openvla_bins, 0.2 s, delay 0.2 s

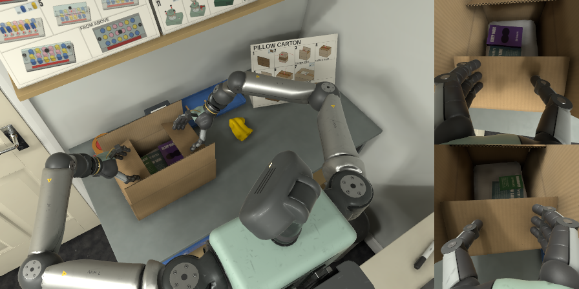R -118 -29 1294, -61 64 48, -52 -77 36, 88, tips 0 -53 145, 23 52 146, 0 52 147, -23 52 146. L -316 76 1222, 50 6 87, 53 77 -35, 88, tips 0 53 145, 23 -53 146, 0 -52 146, -23 -53 147. Camera 1258, 1 -56 -83

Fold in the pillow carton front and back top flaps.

140 112 131 140 97 122 177 128 128 128 128 128 128 128 128 128 128 128 128 115 136 115 171 136 168 177 128 129 128 128 128 128 128 128 128 128 128 128
